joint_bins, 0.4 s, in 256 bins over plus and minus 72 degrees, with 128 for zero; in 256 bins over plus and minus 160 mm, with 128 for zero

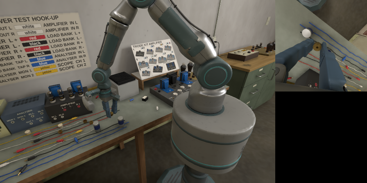R joints -34 37 115 1 28 34, 440 279 103, 1 1 -100, 1 100 1, 23. Torso joints 253. Base. Camera -122 610 589, 61 -62 -49, -74 -67 -7

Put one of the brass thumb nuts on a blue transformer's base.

144 118 147 128 119 113 0 128 128 128 128
